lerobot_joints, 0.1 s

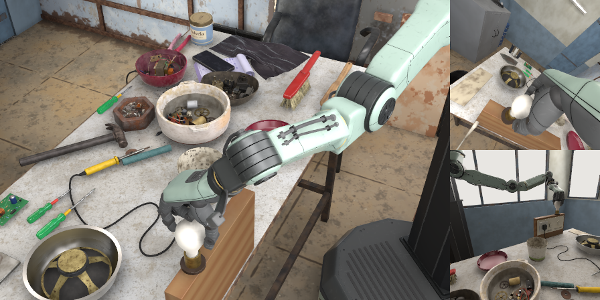R joints -30 67 42 -37 -99 69, 802 286 297, 0 0 -100, 66 -75 0, 41, tips 20 15 149, 20 97 150, 8 53 89, -13 48 80. Torso joints 635. Camera 922 969 1104, -20 -73 -66, -96 29 -2
{"j1.pos": -30.2, "j2.pos": 67.4, "j3.pos": 42.0, "j4.pos": -36.6, "j5.pos": -98.7, "j6.pos": 69.5, "grip.pos": 35, "thumb_x.pos": 19.8, "thumb_y.pos": 15.1, "thumb_z.pos": 148.8, "index_x.pos": 19.8, "index_y.pos": 97.3, "index_z.pos": 150.1, "middle_x.pos": 7.7, "middle_y.pos": 52.6, "middle_z.pos": 89.1, "ring_x.pos": -13.2, "ring_y.pos": 47.9, "ring_z.pos": 80.0, "t1.pos": 635.1}

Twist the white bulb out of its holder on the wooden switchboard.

{"j1.pos": -30.2, "j2.pos": 67.5, "j3.pos": 41.8, "j4.pos": -36.5, "j5.pos": -98.6, "j6.pos": 69.6, "grip.pos": 29, "thumb_x.pos": 19.8, "thumb_y.pos": 19.9, "thumb_z.pos": 148.8, "index_x.pos": 19.8, "index_y.pos": 92.5, "index_z.pos": 150.1, "middle_x.pos": 7.7, "middle_y.pos": 52.6, "middle_z.pos": 89.6, "ring_x.pos": -13.2, "ring_y.pos": 47.8, "ring_z.pos": 80.0, "t1.pos": 635.1}
